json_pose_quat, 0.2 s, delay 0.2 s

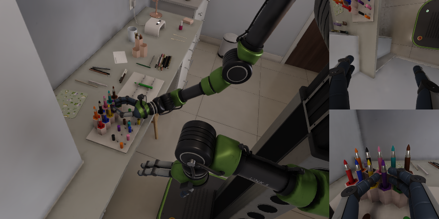R 560 -83 85, 99 16 -6, 16 -99 1, 17, tips 0 -17 145, 12 17 147, -12 17 147. L 246 222 206, 47 0 -88, -88 0 -47, 126, tips 0 75 145, 12 -74 147, -12 -74 147. Base. Camera 231 463 785, 13 -65 -75, -95 -31 11
{"right": {"position": [0.560, -0.083, 0.085], "rotation": [0.052, -0.724, -0.064, -0.685], "gripper": 0.017, "thumb": [0.000, -0.017, 0.145], "index": [0.012, 0.017, 0.147], "middle": [-0.012, 0.017, 0.147]}, "left": {"position": [0.246, 0.222, 0.206], "rotation": [0.170, -0.687, 0.686, -0.172], "gripper": 0.126, "thumb": [0.000, 0.075, 0.145], "index": [0.012, -0.074, 0.147], "middle": [-0.012, -0.074, 0.147]}, "base": [0.000, 0.000, 0.000]}

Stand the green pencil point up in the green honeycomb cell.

{"right": {"position": [0.527, -0.135, 0.112], "rotation": [0.037, -0.821, -0.055, -0.567], "middle": [-0.012, 0.016, 0.147]}, "left": {"position": [0.245, 0.222, 0.207]}}
